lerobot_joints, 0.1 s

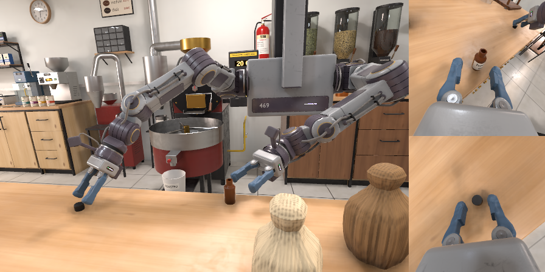R joints 108 9 -49 72 -27 7 32, 526 -531 931, 59 -38 -71, -54 -84 0, 38. L joints 93 1 58 86 -4 31 110, 464 -158 945, 60 -72 -35, -77 -64 0, 50. Torso joints 472. Base. Camera 977 -153 1194, -95 -17 -26, -16 98 -6
{"right_j1.pos": 108.4, "right_j2.pos": 9.0, "right_j3.pos": -49.2, "right_j4.pos": 72.2, "right_j5.pos": -26.7, "right_j6.pos": 7.2, "right_j7.pos": 32.2, "right_grip.pos": 53, "left_j1.pos": 93.2, "left_j2.pos": 0.5, "left_j3.pos": 58.0, "left_j4.pos": 86.2, "left_j5.pos": -4.0, "left_j6.pos": 31.2, "left_j7.pos": 109.9, "left_grip.pos": 69, "t1.pos": 471.7, "forward.pos": 0.0, "left.pos": 0.0, "turn_left.pos": 0.0}

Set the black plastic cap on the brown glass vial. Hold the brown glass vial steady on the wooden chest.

{"right_j1.pos": 105.9, "right_j2.pos": 10.8, "right_j3.pos": -48.1, "right_j4.pos": 67.7, "right_j5.pos": -25.7, "right_j6.pos": 6.1, "right_j7.pos": 33.2, "right_grip.pos": 53, "left_j1.pos": 88.3, "left_j2.pos": -5.0, "left_j3.pos": 55.9, "left_j4.pos": 75.3, "left_j5.pos": -10.1, "left_j6.pos": 27.9, "left_j7.pos": 107.0, "left_grip.pos": 69, "t1.pos": 471.8, "forward.pos": 0.0, "left.pos": 0.0, "turn_left.pos": 0.0}
